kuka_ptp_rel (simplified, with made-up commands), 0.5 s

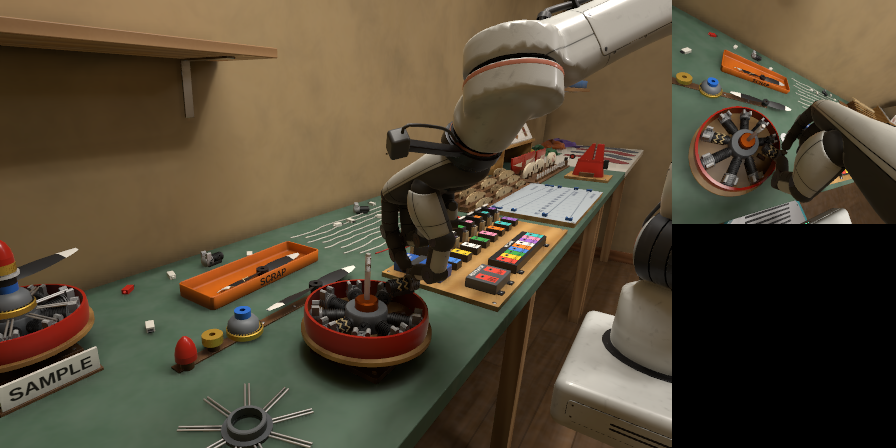R joints -64 -2 113 -66 95 76, 361 322 93, -3 -5 -100, 86 -51 0, 5, tips 24 47 155, 26 83 157, 9 63 93, -14 60 83, -31 58 75. Torso joints 327. Base. Camera 111 821 334, 59 -76 -29, -79 -62 1

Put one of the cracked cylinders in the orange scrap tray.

PTP_REL {A1 0.09, A2 -0.86, A3 -3.09, A4 -1.41, A5 4.10, A6 -4.25}
GRIP(0.0)
